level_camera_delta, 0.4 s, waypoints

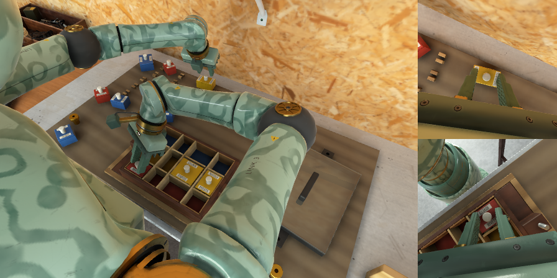R -185 569 378, -36 90 -25, -56 1 83, 30. L -11 554 757, 16 90 41, 93 0 -36, 36. Base. Camera 639, 0 78 63, 100 0 0

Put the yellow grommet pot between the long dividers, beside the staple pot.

R510455497501500499501 L500522500500500500500 B500500500
